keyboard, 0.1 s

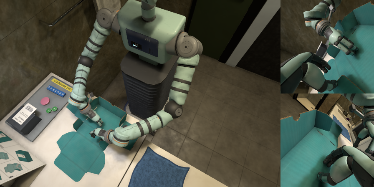R -270 923 334, 1 100 0, 71 -1 -71, 24, tips 14 22 103, 18 57 105, 3 59 105. L -243 864 222, -36 93 -10, 86 29 -42, 29, tips 13 -19 104, 17 -60 105, 3 -61 105. Base. Camera 1757, -2 87 49, 100 2 0

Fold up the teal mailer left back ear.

R> z4 L> d5 r8 s4
